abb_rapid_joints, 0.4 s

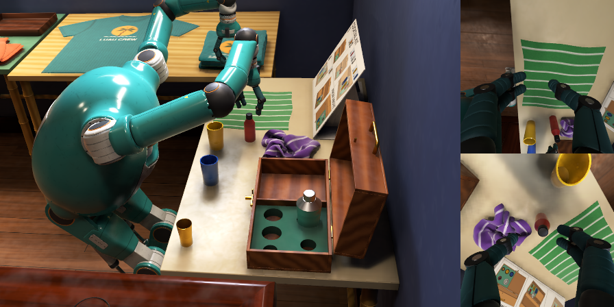R joints 138 22 -72 76 -75 98 127, 447 134 939, 1 -1 -100, -76 65 -1, 63, tips 0 -40 145, 12 40 147, -12 39 147. L joints 126 123 -71 120 -65 106 30, 345 431 972, 0 0 -100, 100 1 0, 35, tips 0 27 145, 12 -26 146, -12 -26 146. Torso joints 326. Base. Camera 640 -1384 1825, -14 81 -57, 99 13 -6
T_ROB_R: MoveAbsJ [138.2,21.7,-72.1,76.0,-75.3,98.1,126.6], vmax, fine, tool0;
T_ROB_R: g_MoveTo 62.7;
T_ROB_R: Set_thumb [0.0,-40.2,145.3];
T_ROB_R: Set_index [11.5,39.6,146.6];
T_ROB_R: Set_middle [-11.5,39.4,146.6];
T_ROB_L: MoveAbsJ [126.1,123.3,-70.8,120.1,-64.6,105.6,29.9], vmax, fine, tool0;
T_ROB_L: g_MoveTo 35.3;
T_ROB_L: Set_thumb [0.0,26.5,145.1];
T_ROB_L: Set_index [11.5,-25.8,146.4];
T_ROB_L: Set_middle [-11.5,-25.8,146.4];
Set_torso [325.9];
Set_base [0.0,0.0,0.0];

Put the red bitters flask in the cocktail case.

T_ROB_R: MoveAbsJ [138.6,20.1,-72.1,74.9,-75.4,97.7,126.8], vmax, fine, tool0;
T_ROB_R: g_MoveTo 62.5;
T_ROB_R: Set_thumb [0.0,-40.2,145.4];
T_ROB_R: Set_index [11.5,39.5,146.6];
T_ROB_R: Set_middle [-11.5,39.3,146.7];
T_ROB_L: MoveAbsJ [126.1,123.3,-70.9,120.1,-64.6,105.6,29.9], vmax, fine, tool0;
T_ROB_L: g_MoveTo 35.8;
T_ROB_L: Set_thumb [0.0,26.9,145.2];
T_ROB_L: Set_index [11.5,-26.2,146.5];
T_ROB_L: Set_middle [-11.5,-26.2,146.5];
